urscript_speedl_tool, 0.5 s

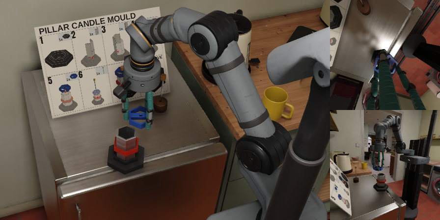R -5 1080 1073, 1 100 1, 100 -1 6, 67. Camera 1242, 4 70 71, 100 -6 0

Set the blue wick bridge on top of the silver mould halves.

speedl(in_tool([-0.047, -0.071, 0.030, 0.00, 0.00, 0.11]), a=5)
rq_move(142)
